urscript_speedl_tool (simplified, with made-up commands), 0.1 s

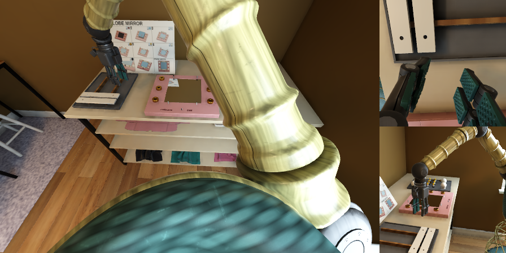R -366 405 626, -3 100 -1, 39 2 92, 46. Base. Head -19 52. Camera 522, 0 79 61, 100 0 0

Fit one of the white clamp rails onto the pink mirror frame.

speedl(in_tool([0.212, -0.080, 0.010, -0.05, -0.10, -0.67]), a=5)
rq_move(149)
set_base([0.000, 0.000, 0.00])
set_head([0.00, 0.00])
